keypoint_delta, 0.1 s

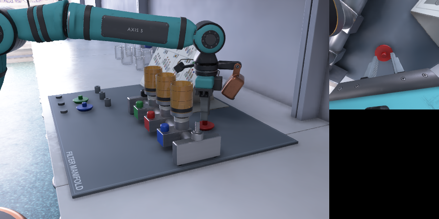R 115 337 871, 0 100 0, 25 0 97, 36. Base. Camera 391, -1 35 94, 100 2 0

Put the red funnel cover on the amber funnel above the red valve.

R500519500
